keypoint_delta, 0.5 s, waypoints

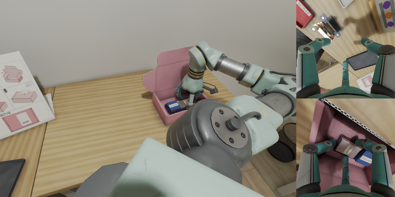R 189 504 469, 0 100 0, -93 0 -36, 56, tips 0 -36 146, 31 18 146, -31 18 146. L -482 402 -97, 0 100 1, -99 0 -17, 86, tips 0 51 147, 43 -25 147, -44 -26 147. Base. Head -60 46. Camera 1343, 0 72 69, 100 0 0

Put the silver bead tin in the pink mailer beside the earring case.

R500462500482499494517499507t500509500i490494500m510494500 L500500500495500500504500501i500500500m500500500 B500500500
